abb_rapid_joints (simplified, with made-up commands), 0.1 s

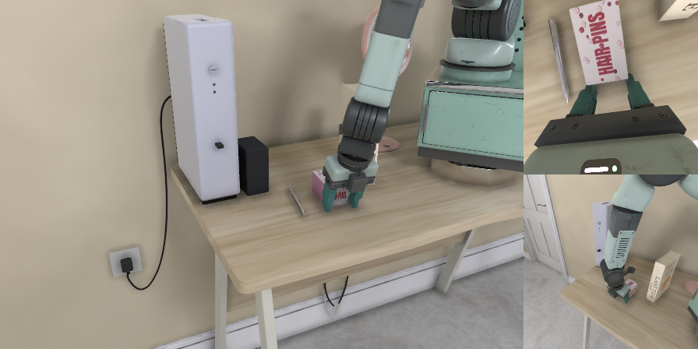R joints 14 59 -8 111 -30 23 -33, 342 -236 17, -26 -25 -93, -68 73 0, 52. Camera 1153 4 464, -80 -43 -42, -46 89 -2
MoveAbsJ [13.9,59.2,-8.3,110.6,-29.8,23.3,-33.0], v10, fine, tool0;
g_MoveTo 52.4;

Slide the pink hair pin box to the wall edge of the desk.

MoveAbsJ [16.7,58.8,-10.1,113.4,-31.3,20.1,-34.2], v200, fine, tool0;
g_MoveTo 50.1;
